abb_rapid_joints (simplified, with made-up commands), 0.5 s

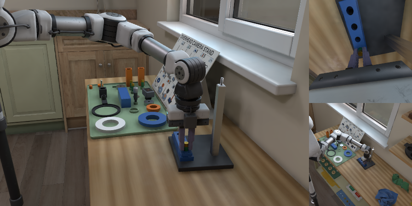R joints -40 85 101 96 96 79 29, 760 -74 57, 1 0 -100, 100 6 1, 13. Torso joints 683. Base. Camera 630 -788 492, 5 92 -39, 100 -5 1
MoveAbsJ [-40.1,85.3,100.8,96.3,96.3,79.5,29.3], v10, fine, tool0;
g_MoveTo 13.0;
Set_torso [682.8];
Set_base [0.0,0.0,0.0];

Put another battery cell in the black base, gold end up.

MoveAbsJ [-40.3,86.1,100.1,96.7,95.5,80.2,29.1], v10, fine, tool0;
g_MoveTo 28.0;
Set_base [-0.2,0.2,0.0];
